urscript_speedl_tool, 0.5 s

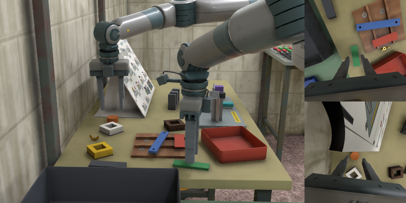R -143 391 1235, 1 100 10, 100 -1 -4, 56. L 103 416 891, 0 100 0, 25 0 97, 45. Base. Camera 454, 0 29 96, 100 0 0

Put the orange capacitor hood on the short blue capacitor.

speedl(in_tool([0.000, -0.001, 0.015, -0.01, 0.01, 0.01]), a=5) # right
rq_move(143) # right
speedl(in_tool([-0.001, 0.000, 0.000, -0.01, 0.00, 0.00]), a=5) # left
rq_move(165) # left
set_base([0.000, 0.000, 0.000])
